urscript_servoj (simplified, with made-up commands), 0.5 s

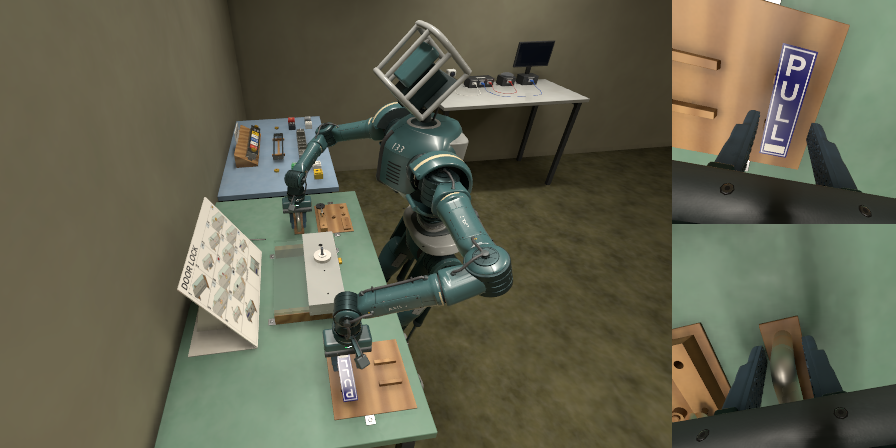R joints 68 40 -89 101 -109 80 -27, 436 -158 30, 1 1 -100, 100 0 1, 36. L joints 90 91 -111 100 86 -69 -79, 345 506 68, 0 -1 -100, 100 1 0, 47. Torso joints 435. Base. Camera 430 1019 887, -10 -80 -59, -99 13 -1
right: servoj([1.1897, 0.6952, -1.5618, 1.7608, -1.9076, 1.3877, -0.4773])
right: rq_move(172)
left: servoj([1.5704, 1.5823, -1.9347, 1.7540, 1.5065, -1.2078, -1.3823])
left: rq_move(145)
set_torso([0.435])
set_base([0.000, 0.000, 0.0000])

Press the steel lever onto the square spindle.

right: servoj([1.1912, 0.6958, -1.5610, 1.7623, -1.9063, 1.3894, -0.4770])
right: rq_move(255)
